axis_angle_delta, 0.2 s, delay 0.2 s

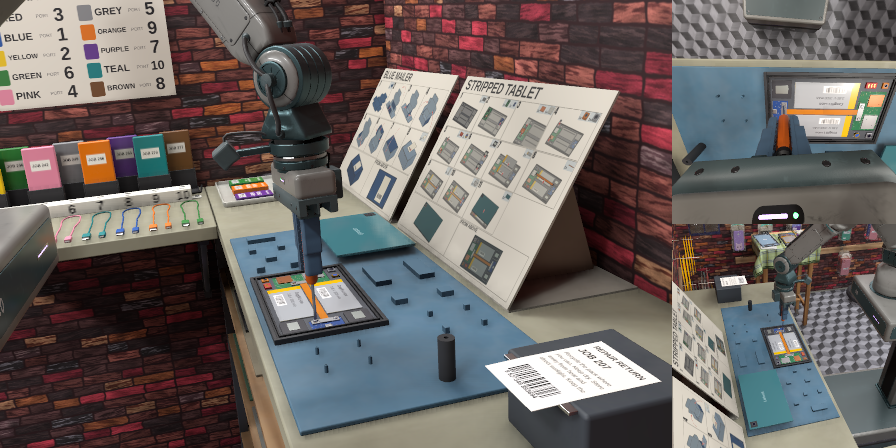R 503 16 92, 0 0 -100, -16 99 0, 15. Base. Camera 406 -747 359, 17 95 -28, 98 -19 -8

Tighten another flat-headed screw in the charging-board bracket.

position: -0.1 0.0 0.3; rotation: -0.01 0.00 1.00 28.3; gripper: 0.0
base: 0.0 0.0 0.0
